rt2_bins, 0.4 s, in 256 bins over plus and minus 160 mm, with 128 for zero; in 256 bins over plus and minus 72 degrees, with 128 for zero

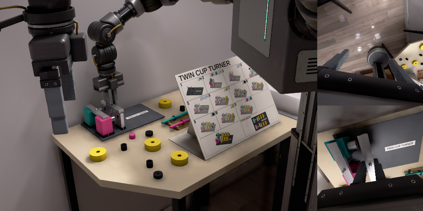R 520 -440 95, -4 0 -100, -85 -52 3, 21. L 560 332 439, 0 0 -100, 0 -100 0, 110. Camera 466 846 668, -9 -90 -42, -99 12 -4

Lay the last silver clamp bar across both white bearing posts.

0 127 128 126 128 126 128 255 128 128 128 128 128 128 0
